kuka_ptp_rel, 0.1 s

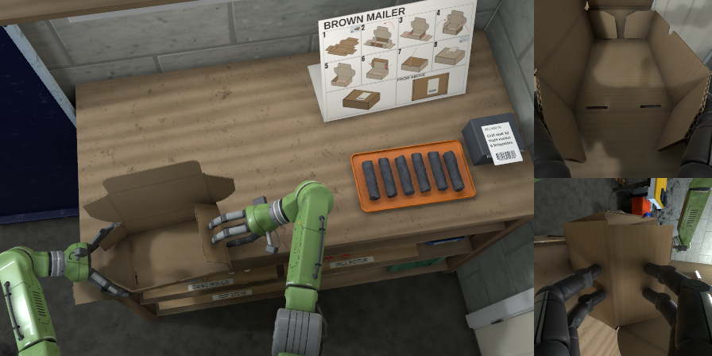R joints 17 14 57 19 112 -139 -48, 559 -130 911, -6 87 -48, -3 48 88, 50, tips 19 -33 146, 18 33 146, -18 34 147, -18 -31 146. L joints 18 6 55 22 104 -125 30, 548 123 850, 3 -88 -47, -100 -3 0, 126, tips 19 89 137, 18 -90 136, -18 -79 143, -18 80 141. Torso joints 673. Base. Camera 180 -190 2204, 37 -5 -93, -15 -99 -1

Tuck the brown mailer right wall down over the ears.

R: PTP_REL {A1 -1.09, A2 -1.58, A3 1.72, A4 1.90, A5 -3.19, A6 0.38, A7 1.00}
R: GRIP(48.8)
R: SET_index({index_x 0.0, index_y 0.2, index_z 0.9})
L: PTP_REL {A1 -0.02, A2 -0.06, A3 0.04, A4 0.01, A5 0.09, A6 0.02, A7 0.00}
